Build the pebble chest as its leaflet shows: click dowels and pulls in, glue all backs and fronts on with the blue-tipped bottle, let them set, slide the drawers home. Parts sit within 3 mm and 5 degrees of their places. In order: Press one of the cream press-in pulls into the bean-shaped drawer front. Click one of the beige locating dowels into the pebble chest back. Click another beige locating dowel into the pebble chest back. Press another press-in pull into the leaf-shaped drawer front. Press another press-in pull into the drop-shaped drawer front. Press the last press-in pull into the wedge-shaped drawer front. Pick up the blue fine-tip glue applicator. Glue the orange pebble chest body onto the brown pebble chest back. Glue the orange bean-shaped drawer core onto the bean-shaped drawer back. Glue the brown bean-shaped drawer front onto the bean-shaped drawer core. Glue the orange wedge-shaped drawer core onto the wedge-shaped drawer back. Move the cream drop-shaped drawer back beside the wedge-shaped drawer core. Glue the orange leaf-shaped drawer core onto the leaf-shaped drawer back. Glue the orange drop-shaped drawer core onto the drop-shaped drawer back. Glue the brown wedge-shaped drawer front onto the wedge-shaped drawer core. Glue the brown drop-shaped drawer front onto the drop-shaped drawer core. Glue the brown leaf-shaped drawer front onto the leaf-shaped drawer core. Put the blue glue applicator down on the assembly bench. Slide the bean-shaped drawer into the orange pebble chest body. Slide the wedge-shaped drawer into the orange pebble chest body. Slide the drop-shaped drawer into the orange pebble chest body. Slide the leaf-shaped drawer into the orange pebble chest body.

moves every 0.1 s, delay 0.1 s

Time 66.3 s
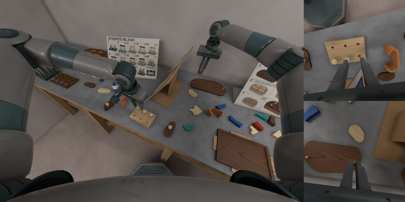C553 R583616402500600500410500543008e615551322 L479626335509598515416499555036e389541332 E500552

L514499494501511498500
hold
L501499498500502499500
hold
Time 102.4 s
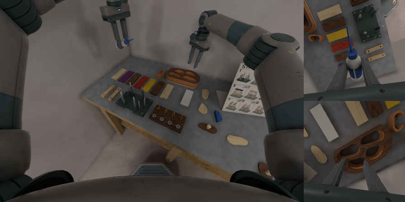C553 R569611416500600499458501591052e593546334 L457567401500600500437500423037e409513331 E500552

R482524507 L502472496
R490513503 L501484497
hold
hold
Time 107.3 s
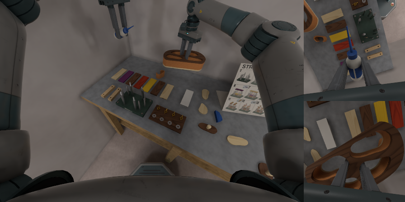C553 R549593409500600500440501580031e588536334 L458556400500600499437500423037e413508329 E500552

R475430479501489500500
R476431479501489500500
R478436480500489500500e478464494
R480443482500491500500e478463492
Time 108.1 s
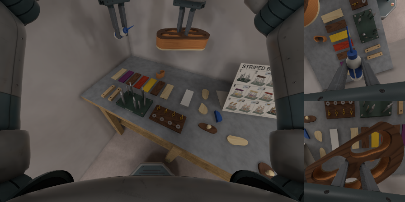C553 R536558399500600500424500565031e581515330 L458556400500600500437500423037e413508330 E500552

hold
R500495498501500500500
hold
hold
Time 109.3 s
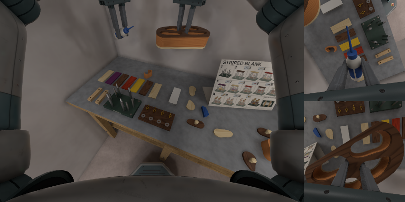C553 R537557399500600500423500564031e583514329 L459557400501600499437500423037e415508329 E500552

B492456425
B492457427
B493460432
B494465441
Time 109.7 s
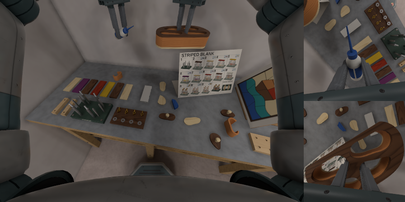C553 R535557399500600500423500564031e585514327 L458556400500600499437499423037e417508331 E500552

B496472452
B497481467
B498490483
B499496495
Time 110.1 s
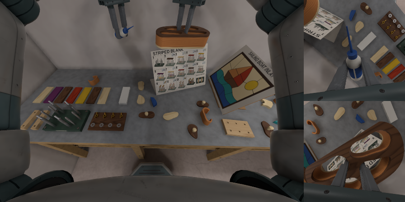C553 R535557399499600500423499564031e578514330 L458556400499600499437499423037e410508329 E500552

B500496500
B501492501
R505495498 B501487501
B501482500
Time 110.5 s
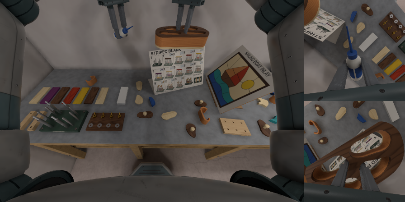C553 R535556399501600500423500564031e582514330 L458557400501600499437500423037e414508330 E500552

B500477500
B500473501
B500469501
B501466501
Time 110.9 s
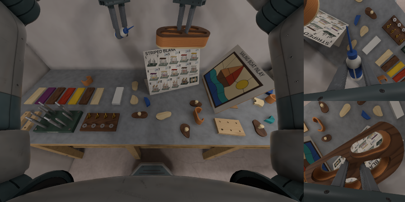C553 R536557399500600500423500564031e580514329 L458556400500600499437500423037e412508329 E500552

B501462501
B501458501
B500453500
B500450500
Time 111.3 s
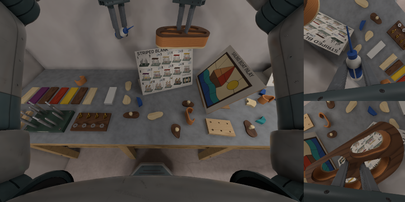C553 R536556399500600500423500564031e581514330 L458557400500600499437500423037e413508329 E500552

B501447501
B501444501
B501440501
B501437501
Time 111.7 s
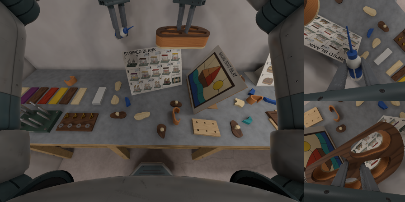C553 R536556399500600500423500564031e581514330 L458556400500600500437500423037e413508330 E500552

B501435501
B501433501
B501430501
B501428501
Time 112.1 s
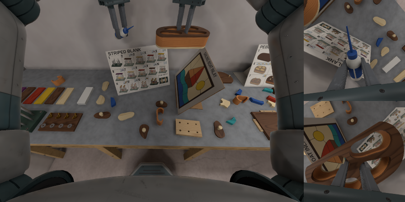C553 R536557399500600500423500564031e584514330 L458556400500600499437500423037e417508329 E500552

B501426501
B501425501
B501423501
B501422501
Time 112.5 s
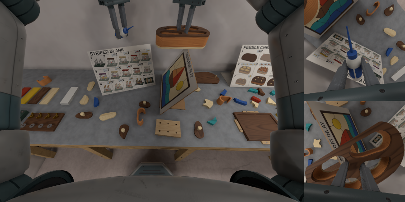C553 R536556399500600500423500564031e584514330 L458556400500600499437500423037e417508329 E500552

B501421502
B501421502
B501420501
B501420501
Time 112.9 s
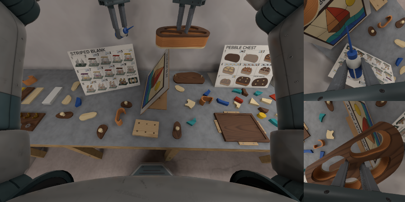C553 R536557399500600500423500564031e580514330 L458556400500600499437500423037e413508329 E500552

B502420501
B502421501
B501421501
B501422502
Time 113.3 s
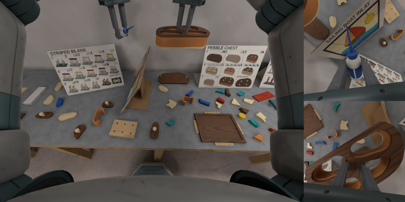C553 R536556399500600500423500564031e580514330 L458556400500600500437500423037e413508330 E500552

B501423501
B501424501
B501426501
B501428501
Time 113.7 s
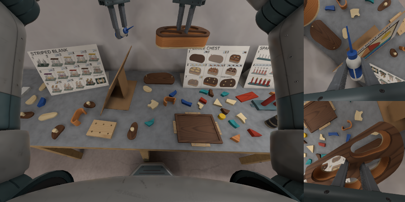C553 R536556399500600500423500564031e580514330 L458556400500600500437500423037e413508329 E500552

B501430501
B501432501
B501435501
B501437501
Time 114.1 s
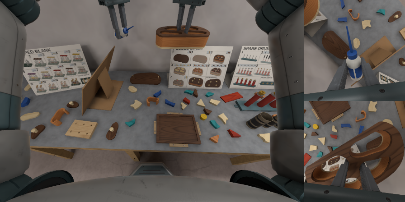C553 R536557399500600500423500564031e580514330 L458556400500600499437500423037e412508329 E500552

B501440501
B501443501
B501447501
B501450501
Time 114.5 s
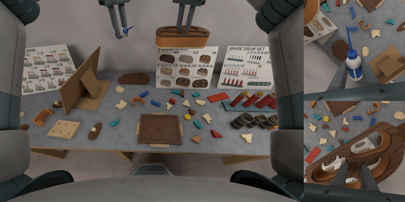C553 R536557399500600500423500564031e580514330 L458556400500600499437500423037e412508329 E500552

B500453501
B500457501
B500461501
B501465500
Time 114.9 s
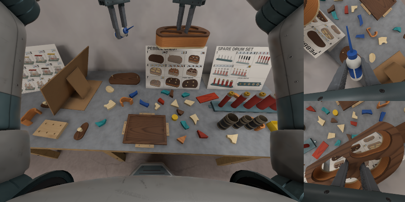C553 R536557399500600500423500564031e580514330 L458556400500600499437499423037e412508329 E500552

B501468500
B501473500
B500477501
B500482500
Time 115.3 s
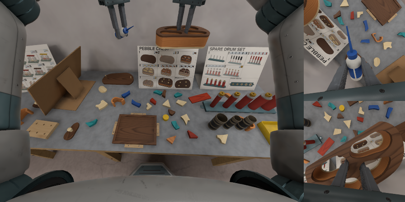C553 R535557399500600500423500564031e580514330 L458556400500600499437500423037e412508329 E500552

B500486500
B500491500
B500495501
hold
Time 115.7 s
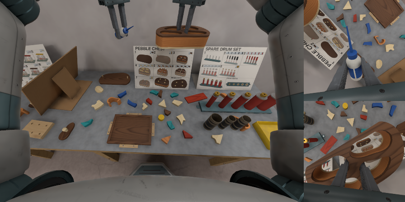C553 R535556399500600500423500564031e580514330 L458556400500600500437500423037e412508329 E500552

hold
hold
hold
hold
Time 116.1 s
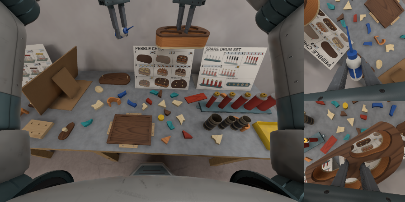C553 R536557399500600500423500564031e580514330 L458557400500600499437500423037e413508329 E500552

hold
L491508500500498500500
L481518502500496500500
L467534506500494500500
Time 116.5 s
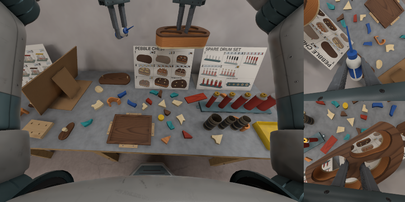C553 R536556399500600500423500564031e580514330 L457557400500600499437500422037e411509330 E500552

L456546509500492500500
L448556512500490500500
L443560513501488500500
L442562513501488500500
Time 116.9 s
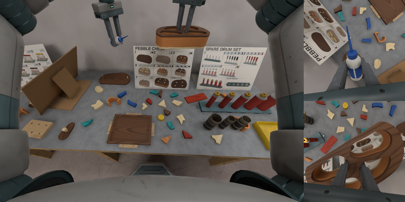C553 R536556399500600500423500564031e580514330 L446570403500600499443499418037e404515330 E500552

L441562513501488500500
L441562513501488500500
L441562514501488500500
L442562514501489500500
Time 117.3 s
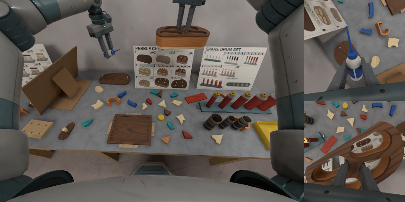C553 R536556399500600500423500564031e581514330 L428590409500600500455500411037e393527330 E500552

L444560514501489500500
L450553511501490501500e500532506
L458544509501491501500
L469532506501494501500
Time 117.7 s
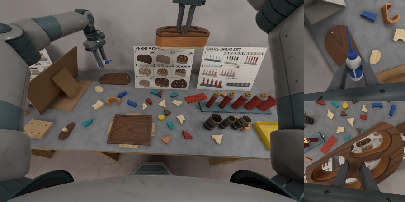C553 R536556399500600500423500564031e581514330 L410610414501600499466500406037e389539330 E500552

L478522504501495501500
R501495497 L488512501
hold
L499500498500500500500
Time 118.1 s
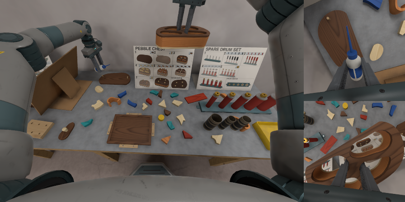C553 R536557399500600500423500564031e581514330 L401619416500600500472500404037e389544331 E500552

hold
hold
hold
hold
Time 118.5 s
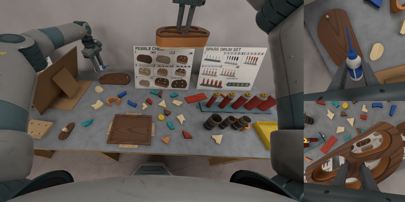C553 R536557399500600500423500564031e581514330 L401620417500600500472500404037e389544331 E500552

hold
hold
L502497497
L502496496
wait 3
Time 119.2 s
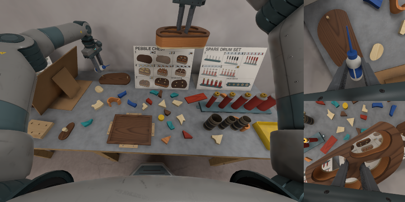C553 R536557399500600500423500564031e581514330 L401620416500600500472500404037e389544331 E500552

hold
L503501499502502507500
L506503500505504515500
L510506503509508526500
L513508504512511535500
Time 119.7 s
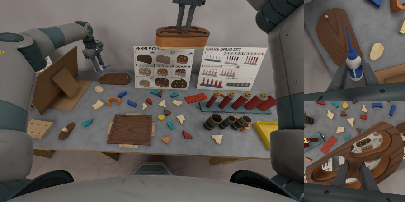C553 R536557399500600500423500564031e581514330 L402620417495600502471500404037e389543331 E500552

L516509507516513541500
L518508508519514543500
L520507509521515542500e540507517
L520506508521514540500e539523517
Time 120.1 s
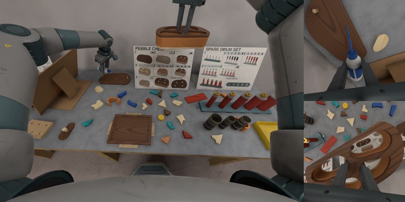C553 R536557399500600500423500564031e581514330 L406624419457588520459500409037e395538333 E500552

L519507507519512534500e535536516
L517509506517510528500
L511512504512507518500
L506515501507504510500
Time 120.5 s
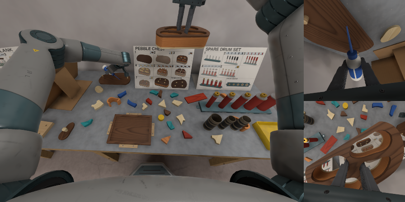C553 R536557399500600500423500564031e580514330 L412627422432559543446500416037e406545338 E500552

L501513499
L497511498
L489506497500498500500
L481502496500497500500
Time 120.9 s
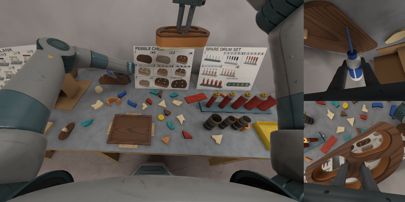C553 R536557399500600500423500564031e580514330 L413631423429550549444500417037e409550339 E500552

L474500496500495500500e488511497
L470499495500495500500e484514495
L468499495500495500500e484515496
L467498495500495500500
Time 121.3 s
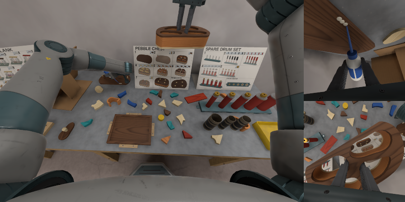C553 R536556399500600500423500564031e580514330 L405632422427551545448500415037e404553337 E500552

L467498495501495501500
L468498495501495501500
L469498495500494501500
L468498495500494500500
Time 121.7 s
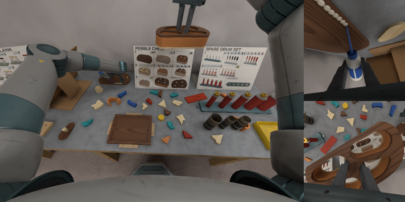C553 R536556399500600500423500564031e580514330 L396632421424550542452500412037e400554336 E500552

L469498495500494500500
L468498495501495500500
L469498495501495500500
L469498495501495501500
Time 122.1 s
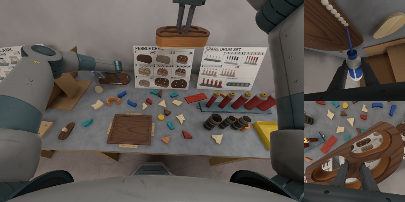C553 R536556399500600500423500564031e580514330 L386632420422550537458500409037e396554335 E500552

L468498495500494501500
L469498495500494501500
L469498495500494501500
L471496495500495500500
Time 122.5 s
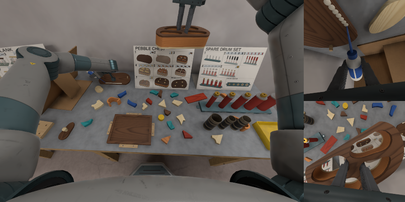C553 R536556399500600500423500564031e580514330 L375632420419550531464500407037e392555333 E500552

L479486499500495500500
L490476505501495500500
L503475514501493500500
L511482520500492501500
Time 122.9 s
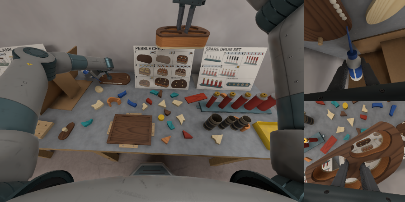C553 R536556399500600500423500564031e581514330 L369630420418550527469500405037e391554333 E500552

L516491525500490501500
L516501524500491501500
L514509519501493500500
L509514511501496500500
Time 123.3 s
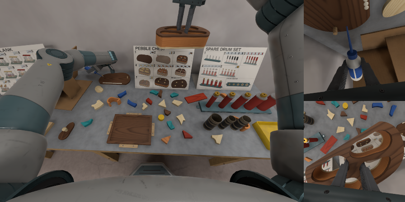C553 R536557399500600500423500564031e580514330 L373627428415550517480499402037e412563339 E500552

L505514503
L505510498
L508507496501502501500
L515503496501504500500
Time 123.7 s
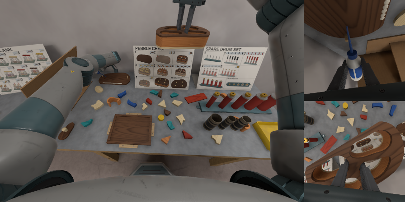C553 R536556399500600500423500564031e580514329 L374631431415550515482500402037e419568340 E500552

L522500495500506500500
L527499495500507500500
L529499495500507500500
L528498496500507500500
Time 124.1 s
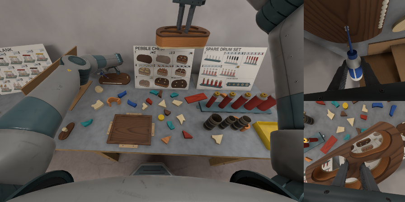C553 R536556399500600500423500564031e580514330 L380632431416550520477500403037e416566340 E500552

L526498497500506500500
L523498499
L520498500500503500500
L515498501
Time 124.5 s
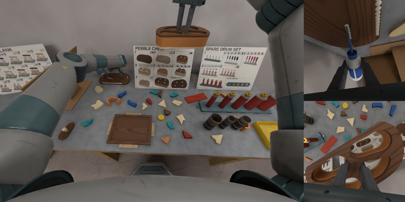C553 R536556399500600500423500564031e580514330 L389632430417550526470500405037e415563340 E500552

hold
L504498499
hold
hold
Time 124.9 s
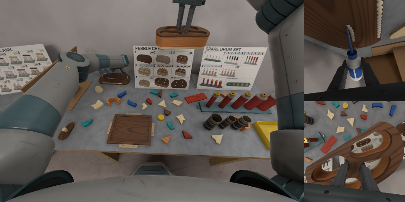C553 R536556399500600500423500564031e580514330 L393632431418550527469500405037e417563340 E500552

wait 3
L499498497
hold
hold
R507500494500502500500e504501499 L499486498
R516506490500505500500e517499494 L501474497500501500500
R528514485500509500500e533503490 L510459493499505497500
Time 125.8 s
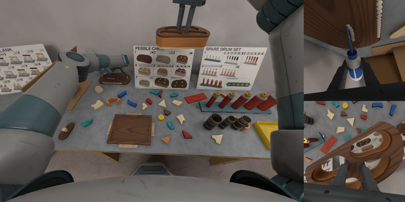C553 R536557398500600500424500565031e581514329 L393631431418550527469500405037e417562340 E500552

R538519481501511500500e542507489 L523450487497511493500
R544523478500513500500e548513486 L538446480495518488500
R548527477500514500500e549515485 L551447474492523484500
R549528476500515500500e549518483 L561449469489527482500
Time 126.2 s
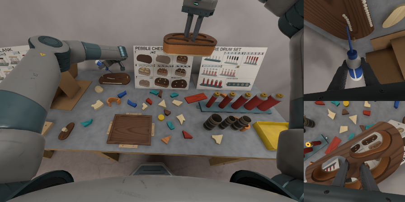C553 R548565393500600500432500574031e594516325 L400617428426557536457500410037e407548338 E500552

R550529476500515500500e548519481 L566450466487529481500
R550530476500515500500e547521479 L568450465485530482500
R549529477500515500500e543519478 L569450463484531483500
R544526478500513500500e537518480 L569450463483531484500
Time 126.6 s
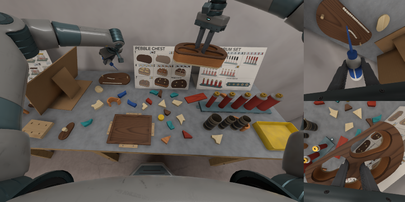C553 R565578386500600501448499585031e615523316 L423600416455577546428500431037e390528329 E500552

R539522481500512500500e530514482 L568450461481531485500
R529516484499509500500e522512486 L567449461480531487500
R521510489500507499500e513506491 L567449460479531489500
R511503493e506504496 L567449459479531491500
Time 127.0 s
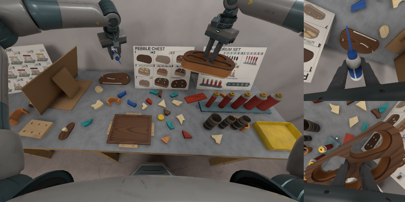C553 R575585381499600500457500590031e623527311 L441586406479589540411499454037e388521326 E500552

Re501501499 L566449458478531492500
R501495497500500500500 L564449457478531494500
L562449458478530496500
L555454461480527497500
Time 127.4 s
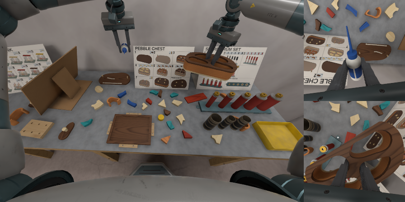C553 R578586380500600500459500591031e626528309 L462571393496597522401499486037e394514326 E500552

L546460467483523499500
L534469473486518500500
L524477480490513500500
L514486487494508500500
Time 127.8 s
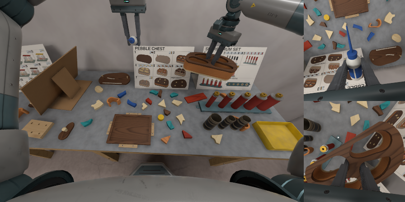C553 R578586380500600500459500591031e625528309 L476559384500600504401500511037e408509329 E500552

L506492492
hold
hold
hold
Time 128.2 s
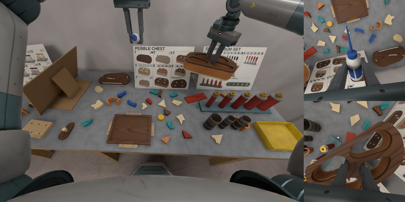C553 R578586380500600500459500591031e626528309 L479556381500600500401500516037e412508330 E500552

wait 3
L498499498
hold
hold
L498499498 B499502500
B497511498
B494525496
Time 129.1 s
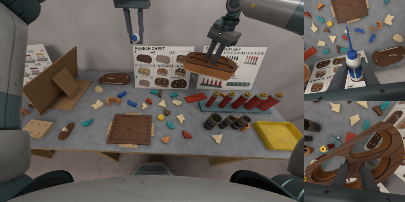C553 R578586380499600500459500591031e625528309 L479556381500600500401500516037e412508330 E500552

B491540494
B488551493
B487558491
B486560491
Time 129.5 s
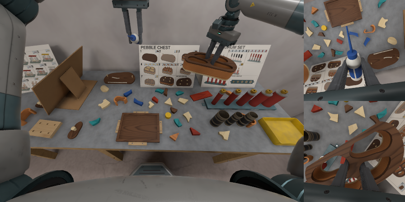C553 R577586380500600500459500591031e625527309 L477556381500600500401500516037e411508330 E500552

B487557491
B488550492
B491539494
B494525496
